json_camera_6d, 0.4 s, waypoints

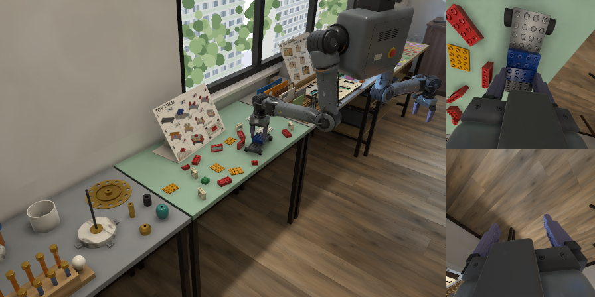R 1163 -191 2141, 0 84 55, 33 52 -79, 94. L 189 -65 1957, 0 84 54, 90 24 -37, 57. Base. Camera 1080, 0 -84 -54
{"right": {"position": [1.163, -0.191, 2.141], "rotation": [0.943, -0.179, 0.280, 0.333, 0.516, -0.789], "gripper": 0.094}, "left": {"position": [0.189, -0.065, 1.957], "rotation": [0.436, -0.489, 0.755, 0.900, 0.236, -0.367], "gripper": 0.057}, "base": [0.000, 0.000, 0.000]}

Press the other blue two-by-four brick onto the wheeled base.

{"right": {"position": [1.163, -0.191, 2.140], "rotation": [0.943, -0.179, 0.280, 0.333, 0.516, -0.789], "gripper": 0.094}, "left": {"position": [0.191, -0.057, 1.960], "rotation": [0.436, -0.489, 0.755, 0.900, 0.237, -0.366], "gripper": 0.047}, "base": [0.000, 0.000, 0.000]}
